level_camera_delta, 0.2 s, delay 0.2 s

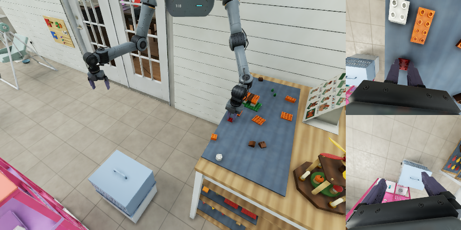R -520 691 1004, 0 100 0, 100 0 -6, 94. L 361 809 795, 0 100 0, 83 0 -56, 25. Base. Camera 1698, -2 70 72, 100 2 0

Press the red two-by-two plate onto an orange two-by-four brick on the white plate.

R500500500 L512472510500501500476 B500500500
